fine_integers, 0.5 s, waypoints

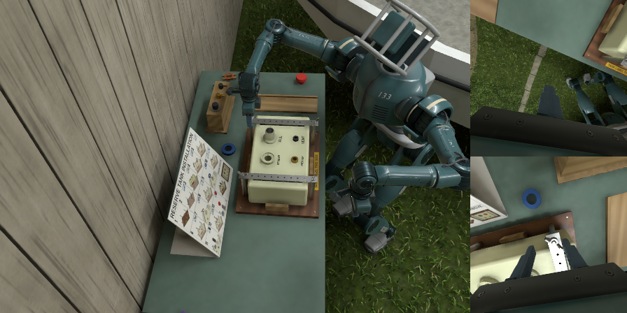R 471 -308 179, 0 0 -100, -66 -75 0, 54. L 491 331 291, -1 0 -100, -51 -86 0, 0. Base. Camera 1167 837 1593, -29 -56 -78, -84 54 -8
47061,-30800,17879,-29350,11161,-32,5360,49055,33051,29115,30250,-8372,-75,0,0,0,0

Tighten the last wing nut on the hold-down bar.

46633,-31780,17369,-29240,11607,-34,3574,49070,33100,29100,30251,-8375,-70,9,-6,7,2
